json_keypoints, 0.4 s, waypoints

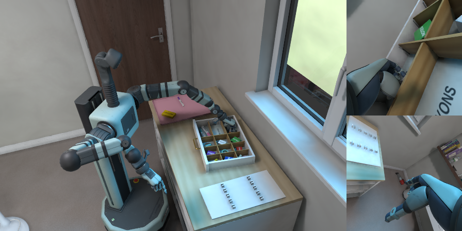R 440 -332 992, 1 0 -100, 97 -25 1, 61, tips 13 -11 103, 12 90 104, 5 37 62, -8 34 55. L 639 431 748, 9 1 -100, -99 -9 -9, 4, tips 15 -26 91, 16 -49 91, 6 -37 56, -8 -35 50. Base. Camera 886 -1030 2025, -33 72 -60, 93 36 -9
{"right": {"points": [439.5, -331.8, 1112.1, 401.2, -321.5, 991.8, 479.7, -341.7, 992.4], "thumb": [12.6, -10.6, 103.2], "index": [12.5, 89.5, 103.6], "middle": [5.3, 36.7, 62.0], "ring": [-8.3, 33.6, 55.4]}, "left": {"points": [628.5, 429.8, 867.1, 627.4, 430.1, 746.4, 651.6, 432.3, 748.7], "thumb": [14.7, -26.0, 91.5], "index": [15.5, -48.6, 91.0], "middle": [5.7, -37.3, 55.7], "ring": [-8.2, -34.9, 49.6]}, "base": [0.0, 0.0, 0.000]}

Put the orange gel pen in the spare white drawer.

{"right": {"points": [439.7, -331.8, 1111.9, 401.4, -321.5, 991.7, 479.9, -341.7, 992.2], "thumb": [12.7, -10.2, 103.3], "middle": [5.3, 36.7, 61.9], "ring": [-8.3, 34.1, 55.0]}, "left": {"points": [628.3, 429.6, 866.2, 625.0, 429.8, 745.4, 653.2, 432.4, 748.0], "thumb": [14.6, -22.4, 91.3], "index": [15.6, -52.4, 90.8], "middle": [5.7, -37.4, 55.8], "ring": [-8.2, -34.4, 50.0]}, "base": [0.0, -0.1, 0.000]}
